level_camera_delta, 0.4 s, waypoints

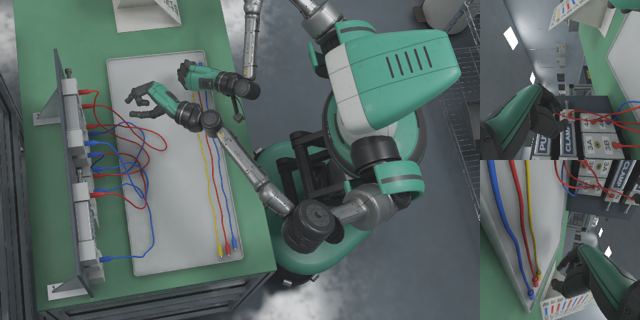R 56 1537 867, -29 53 79, -95 -4 -32, 9, tips 15 30 124, 16 64 125, 6 44 75, -10 40 66, -21 39 60. L -86 1387 666, -85 51 -14, 34 33 -88, 9, tips 15 -30 124, 15 -63 125, 6 -44 74, -10 -40 66, -22 -39 60. Base. Camera 1592, 12 93 36, 99 -13 0

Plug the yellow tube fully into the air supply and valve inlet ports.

R500500501500500500501t500500500i500500500m500500500r500500499l499500499 L583508454495466493500t500500500i500500500m500500500r500500500l501500500 B500500500
